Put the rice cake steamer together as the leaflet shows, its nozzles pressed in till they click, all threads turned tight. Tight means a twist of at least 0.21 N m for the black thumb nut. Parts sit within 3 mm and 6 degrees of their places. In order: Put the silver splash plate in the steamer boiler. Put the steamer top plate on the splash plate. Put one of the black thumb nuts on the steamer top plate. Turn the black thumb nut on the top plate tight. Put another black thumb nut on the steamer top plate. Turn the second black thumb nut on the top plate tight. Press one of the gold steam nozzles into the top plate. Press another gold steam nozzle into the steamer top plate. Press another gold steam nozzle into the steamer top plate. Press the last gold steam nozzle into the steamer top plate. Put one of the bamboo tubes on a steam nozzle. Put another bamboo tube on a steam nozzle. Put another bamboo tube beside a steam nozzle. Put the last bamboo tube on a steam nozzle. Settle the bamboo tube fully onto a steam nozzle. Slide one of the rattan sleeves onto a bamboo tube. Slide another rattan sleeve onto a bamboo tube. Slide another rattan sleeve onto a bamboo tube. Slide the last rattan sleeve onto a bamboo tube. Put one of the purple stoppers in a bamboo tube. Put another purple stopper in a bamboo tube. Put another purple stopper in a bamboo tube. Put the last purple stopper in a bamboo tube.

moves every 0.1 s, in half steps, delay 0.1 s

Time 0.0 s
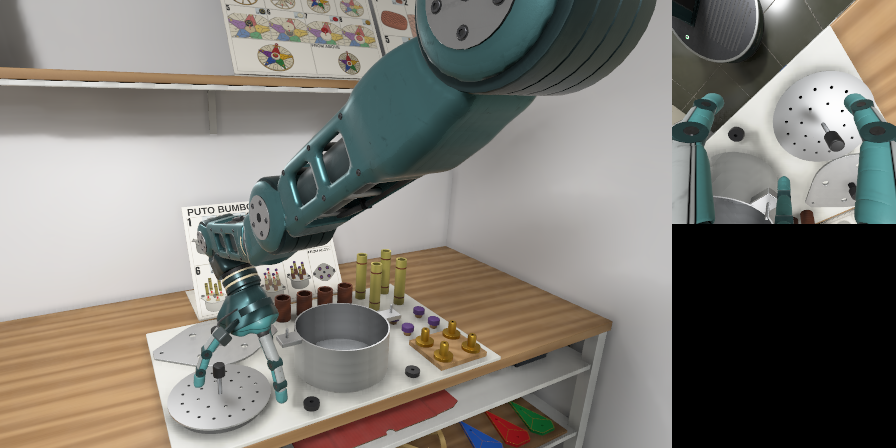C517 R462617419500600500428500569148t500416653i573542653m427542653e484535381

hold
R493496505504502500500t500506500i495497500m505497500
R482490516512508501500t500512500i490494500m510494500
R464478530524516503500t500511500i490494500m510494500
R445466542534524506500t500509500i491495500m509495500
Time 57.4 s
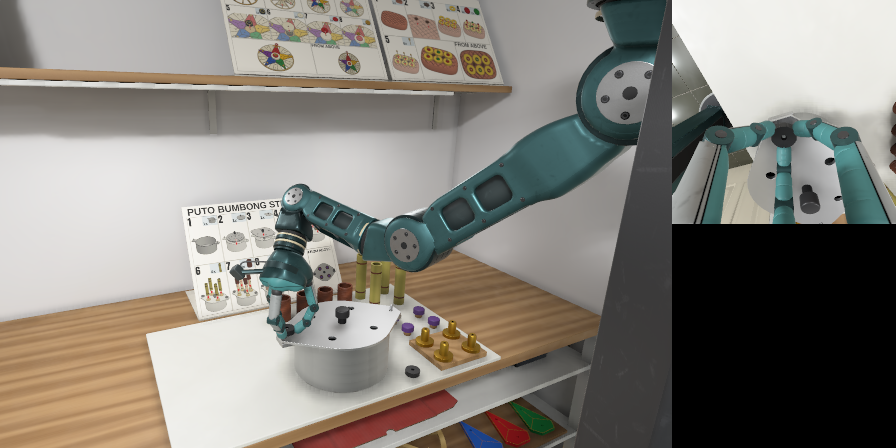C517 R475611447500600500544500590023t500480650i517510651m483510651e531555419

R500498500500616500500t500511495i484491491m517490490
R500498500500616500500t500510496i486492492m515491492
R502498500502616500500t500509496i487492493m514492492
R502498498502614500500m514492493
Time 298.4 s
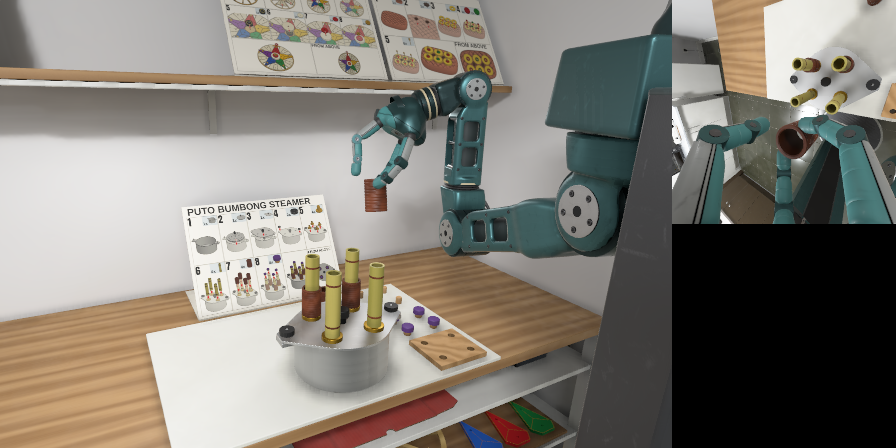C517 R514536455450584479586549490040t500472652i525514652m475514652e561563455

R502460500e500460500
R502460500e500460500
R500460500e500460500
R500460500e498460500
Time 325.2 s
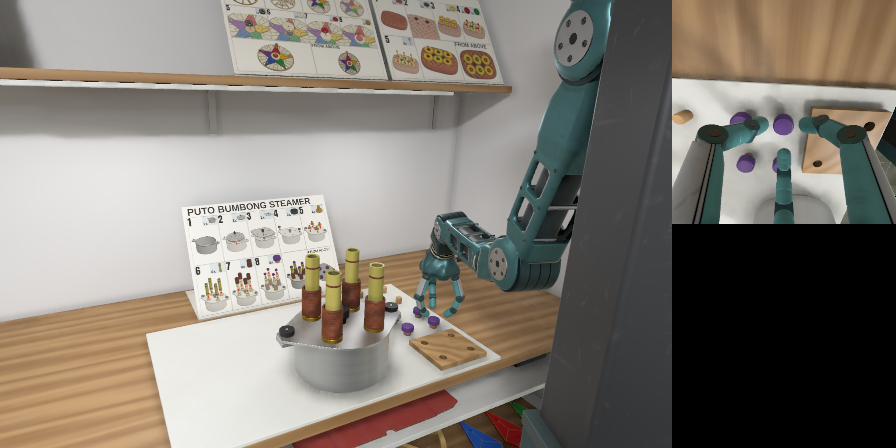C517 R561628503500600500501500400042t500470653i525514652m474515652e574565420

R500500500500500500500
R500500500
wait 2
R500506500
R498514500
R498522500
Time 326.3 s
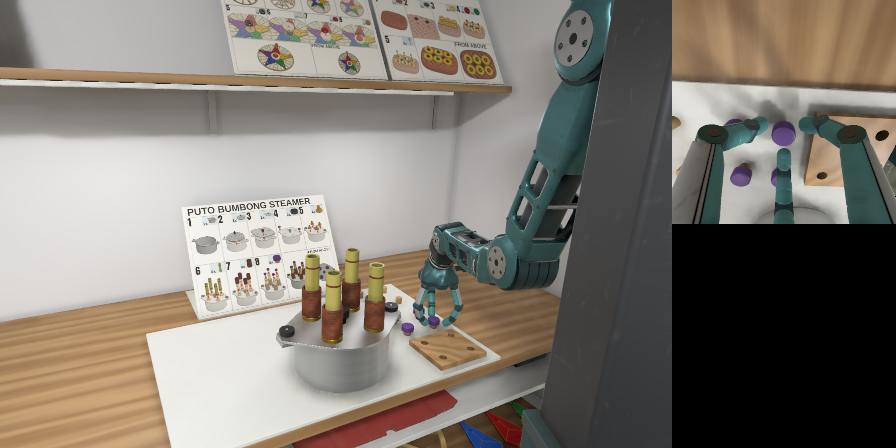C517 R561634503500600500501500400042t500470653i525514652m474515652e574565421

R500502500
hold
Rt500506500i496498500m505497500
Rm509495500
Rt500506500i496498500m504498500
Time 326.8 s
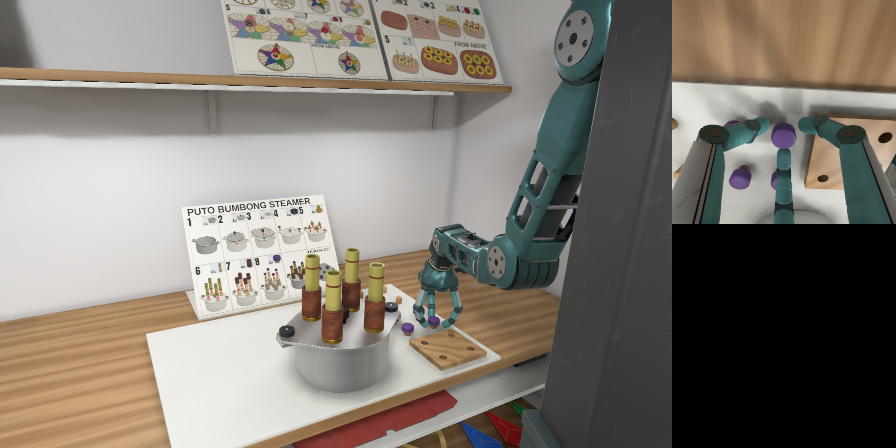C517 R561635503500600500501500400038t500473653i524514652m476514652e574564421

Rt500506500i496498500m504497500
Ri496498500m503498500
Rt500501500i498499500m501500500
Rt500507497i491495496m509495496
Rt500513494i484491492m516491491
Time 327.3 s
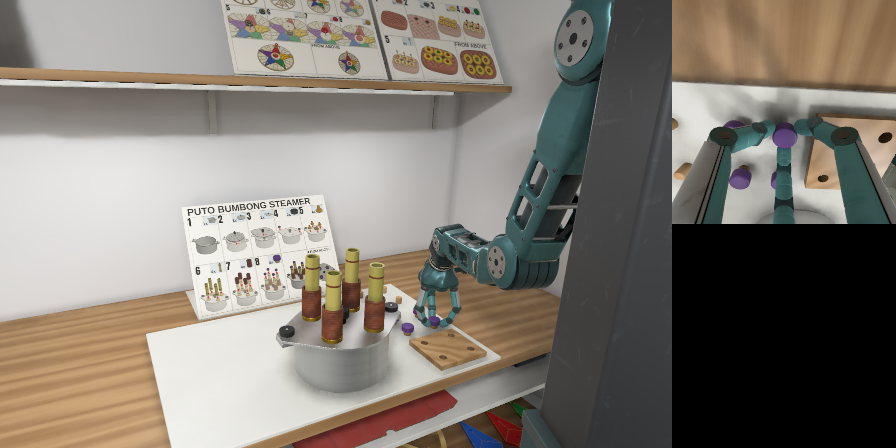C517 R561635503500600500501500400027t500479653i520511653m481511653e574564421

R500492500t500514494i484491492m517490491
R500476500t500511495i486492493m514492493
R494452495t500510495i487493493
R487430489500498500500i488493494m512493494
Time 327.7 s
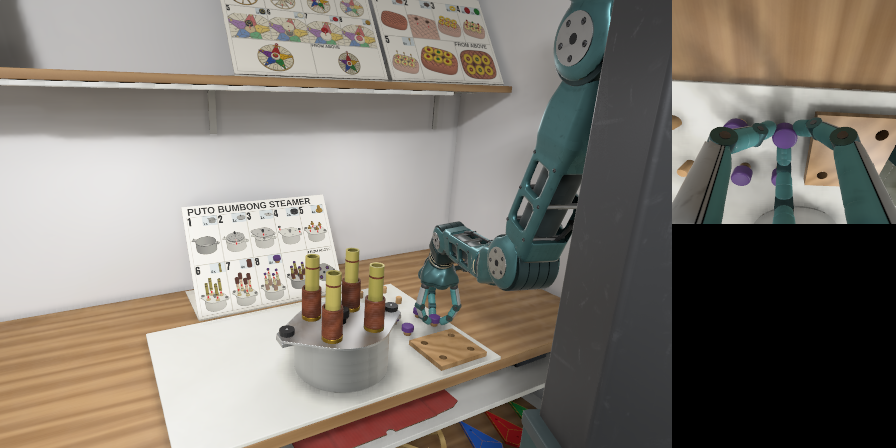C517 R561632503500600500501500400023t500481652i518511652m483510652e574565421

R476418477500494500500t500509496
R465414468498488500500
R456414459498486500500t500510495m513492493
R452416457498486500500
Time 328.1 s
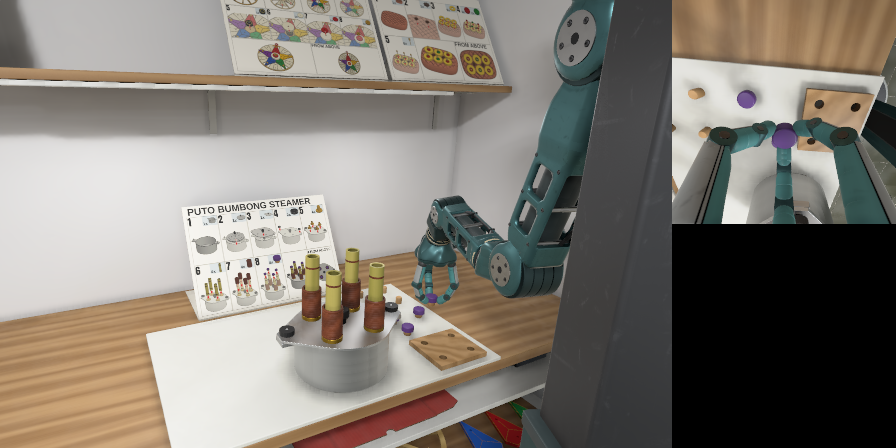C517 R556615498500600501506501400023t500481652i518510652m483510652e573566417

R451416454498486500500
R449418454498486500500t500511495i487492493m514492493
R447420452498484500500t500512495i485491492m515491492
R443424450498482500500
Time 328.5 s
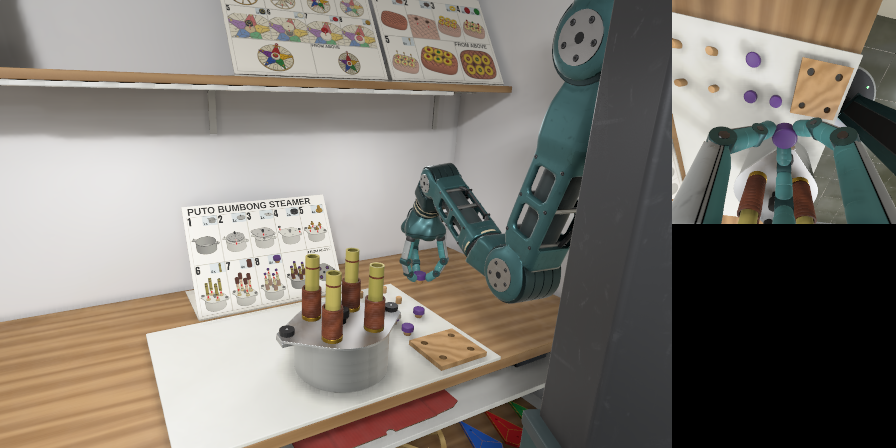C517 R545597488500600501516501401023t500481652i518510652m483510652e571566414

R440430445498482500500i485491492m515491492
R436436443498480500500m515491492
R432440440498480500500i486491492
R432442440498480500500
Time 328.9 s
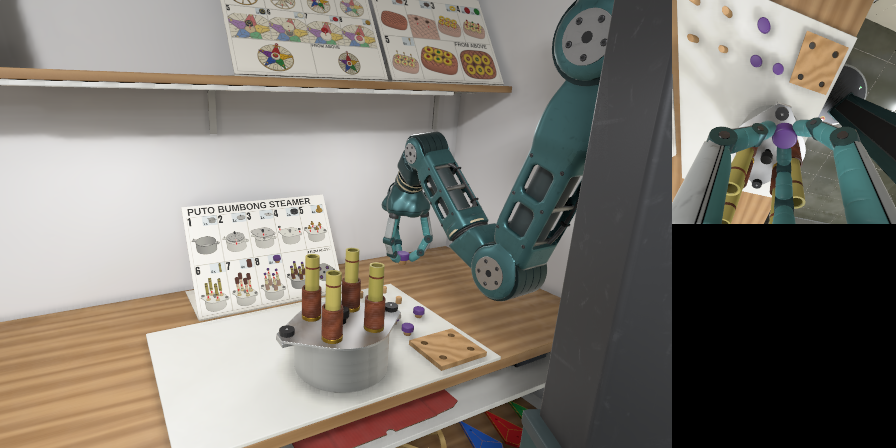C517 R533581476500600501530501404023t500481652i518510652m483510652e565565415

R430450438498478502500t500511495m514491493
R427460434498478502500
R425472431498478500500
R421484429498478500500i487492493
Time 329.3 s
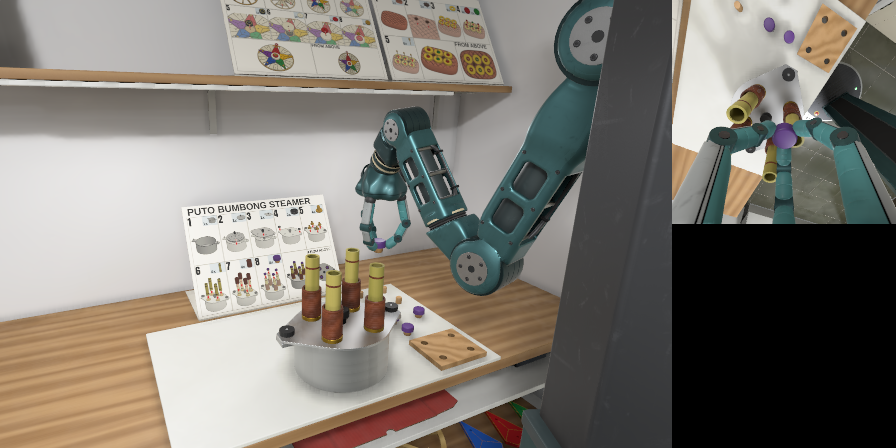C517 R517571463499600501544501410023t500481652i518510652m483510652e556563416

R425496433498478500500
R434504440500480500500
R452510457500486502500
R473512475498492502500
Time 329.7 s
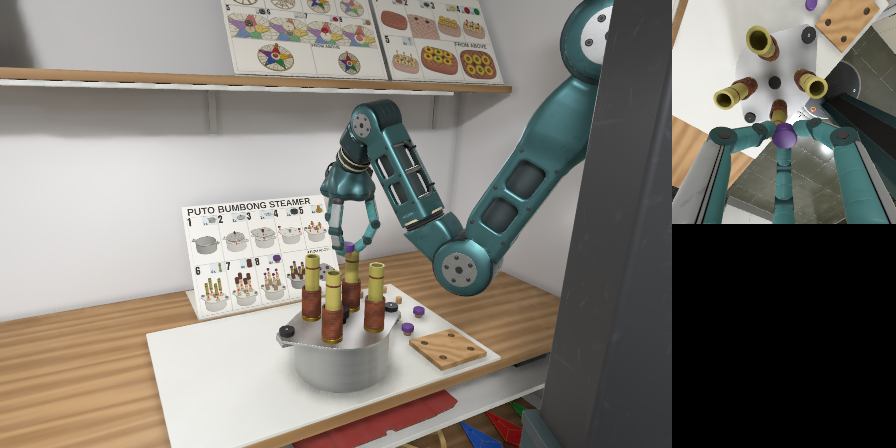C517 R501569448500600501558500419023t500481652i518510652m483510652e548562412

R489510489
hold
hold
hold
